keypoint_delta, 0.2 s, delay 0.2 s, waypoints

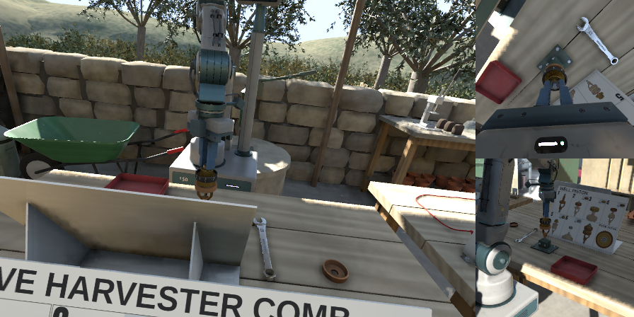R -50 257 559, 0 100 0, 74 0 -67, 16. Base. Camera 442, 4 39 92, 99 -10 0

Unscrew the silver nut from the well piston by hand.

R501501501485500495515500504 B500500500
